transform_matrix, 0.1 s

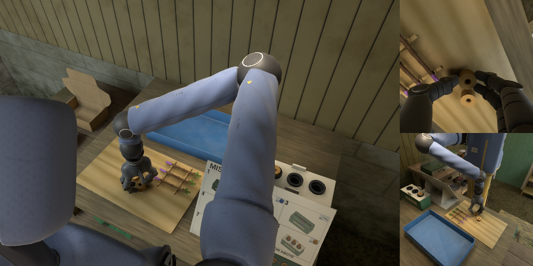R 573 134 45, 8 6 -99, -59 81 1, 30, tips 0 -26 176, 15 26 178, -15 26 178. Base. Camera -39 -230 1068, 67 13 -74, 18 -98 -1
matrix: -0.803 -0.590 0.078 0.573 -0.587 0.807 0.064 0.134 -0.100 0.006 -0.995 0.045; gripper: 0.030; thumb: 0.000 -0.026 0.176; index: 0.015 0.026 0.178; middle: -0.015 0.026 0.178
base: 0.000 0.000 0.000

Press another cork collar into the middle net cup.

matrix: -0.803 -0.590 0.085 0.576 -0.587 0.807 0.066 0.130 -0.107 0.003 -0.994 0.071; gripper: 0.015; thumb: 0.000 -0.016 0.173; index: 0.015 0.018 0.175; middle: -0.015 0.019 0.175
